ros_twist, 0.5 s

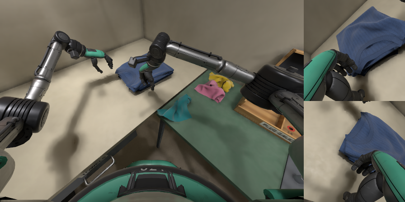R 488 17 962, -20 -15 -97, 78 58 -25, 52, tips 15 13 124, 21 80 126, 4 80 125, -13 81 122, -28 83 109. L 634 279 957, 6 -9 -99, -58 81 -11, 47, tips 14 -16 124, 21 -78 125, 4 -78 125, -13 -78 122, -27 -81 110. Base. Head 0 49. Camera 112 0 1333, 60 0 -80, 0 -100 0

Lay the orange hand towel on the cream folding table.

right_twist: {linear: {x: 0.000, y: 0.000, z: 0.000}, angular: {x: 0.00, y: 0.00, z: 0.00}}
right_gripper: {position: 0.051}
right_thumb: {thumb_x: 0.000, thumb_y: 0.000, thumb_z: 0.000}
right_index: {index_x: 0.000, index_y: 0.000, index_z: 0.000}
right_middle: {middle_x: 0.000, middle_y: 0.000, middle_z: 0.000}
right_ring: {ring_x: 0.000, ring_y: 0.000, ring_z: 0.000}
right_little: {little_x: 0.000, little_y: 0.000, little_z: 0.000}
left_twist: {linear: {x: 0.000, y: 0.000, z: 0.000}, angular: {x: 0.00, y: 0.00, z: 0.00}}
left_gripper: {position: 0.047}
left_thumb: {thumb_x: 0.000, thumb_y: 0.000, thumb_z: 0.000}
left_index: {index_x: 0.000, index_y: 0.000, index_z: 0.000}
left_middle: {middle_x: 0.000, middle_y: 0.000, middle_z: 0.000}
left_ring: {ring_x: 0.000, ring_y: 0.000, ring_z: 0.000}
left_little: {little_x: 0.000, little_y: 0.000, little_z: 0.000}
cmd_vel: {linear: {x: -0.018, y: -0.006}, angular: {z: 0.148}}
head: {pan: 0.00, tilt: 0.00}
